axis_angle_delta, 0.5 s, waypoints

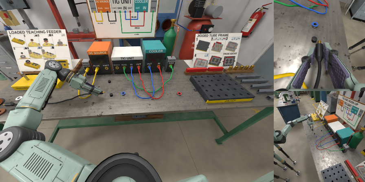R 736 81 66, -24 -72 -65, -97 14 20, 21. Base. Camera 234 -25 504, 68 -21 -70, -30 -95 0

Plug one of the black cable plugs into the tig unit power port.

position: 8.7 -3.9 5.5; rotation: 0.01 -0.14 0.99 34.7; gripper: 0.0
base: 0.0 0.0 0.0
